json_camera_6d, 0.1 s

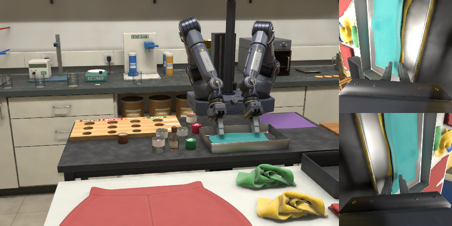R 223 90 1560, 8 94 -32, 10 -33 -94, 18. L 381 81 1582, 8 94 -32, -11 33 94, 18. Base. Camera 550, -1 -96 -28
{"right": {"position": [0.223, 0.090, 1.560], "rotation": [0.991, -0.045, 0.124, 0.103, -0.327, -0.939], "gripper": 0.018}, "left": {"position": [0.381, 0.081, 1.582], "rotation": [-0.991, 0.039, -0.125, -0.106, 0.325, 0.940], "gripper": 0.018}, "base": [0.000, 0.000, 0.000]}

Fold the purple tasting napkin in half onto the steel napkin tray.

{"right": {"position": [0.223, 0.090, 1.560], "rotation": [0.991, -0.045, 0.124, 0.102, -0.327, -0.939], "gripper": 0.018}, "left": {"position": [0.380, 0.081, 1.582], "rotation": [-0.991, 0.040, -0.125, -0.105, 0.325, 0.940], "gripper": 0.018}, "base": [0.000, 0.000, 0.000]}
